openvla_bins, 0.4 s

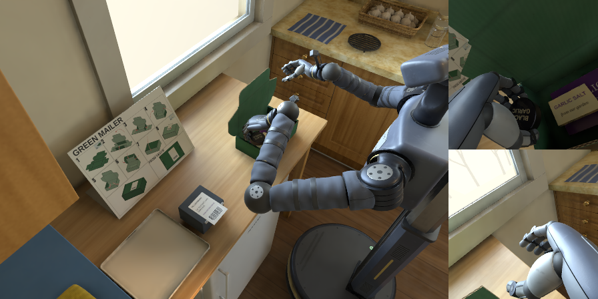R 267 -331 1458, -81 30 51, 13 -75 65, 60, tips 15 9 125, 21 84 126, 4 84 126, -13 85 122, -27 87 109. L 132 -50 1297, 0 65 76, 84 41 -35, 50, tips 15 -13 124, 21 -77 125, 4 -80 125, -13 -73 122, -28 -74 109. Base. Camera 1957, 0 -65 -76

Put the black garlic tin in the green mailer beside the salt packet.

128 128 128 128 128 128 160 128 128 128 128 128 128 128 128 128 128 128 128 128 128 128 171 81 171 128 135 136 95 128 128 128 128 128 128 128 128 128 128 128 128 128 128 128 128 128 128
